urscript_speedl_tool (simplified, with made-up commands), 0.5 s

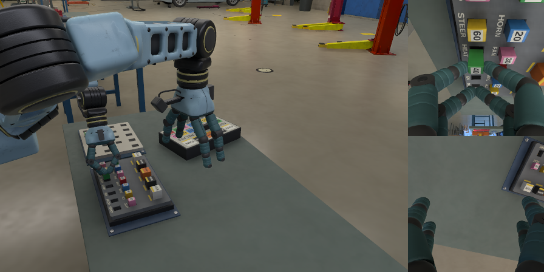R -19 325 589, 0 100 0, -68 0 73, 112, tips 19 -66 131, 19 66 131, -19 66 131, -19 -66 131. L -285 538 814, 19 89 -41, 90 1 43, 14, tips 19 15 130, 19 -15 130, -19 -7 128, -19 6 128. Base. Camera 599, 1 46 89, 100 -2 0

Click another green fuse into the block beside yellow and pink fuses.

right: speedl(in_tool([0.000, 0.000, 0.000, 0.00, 0.00, 0.00]), a=5)
right: rq_move(0)
right: set_thumb([0.000, 0.000, 0.000])
right: set_index([0.000, 0.000, 0.000])
right: set_middle([0.000, 0.000, 0.000])
right: set_ring([0.000, 0.000, 0.000])
left: speedl(in_tool([0.008, 0.001, 0.015, 0.02, 0.00, 0.01]), a=5)
left: rq_move(254)
left: set_thumb([0.000, 0.000, 0.000])
left: set_index([0.000, 0.000, 0.000])
left: set_middle([0.000, 0.000, 0.000])
left: set_ring([0.000, 0.000, 0.000])
set_base([0.000, 0.000, 0.000])
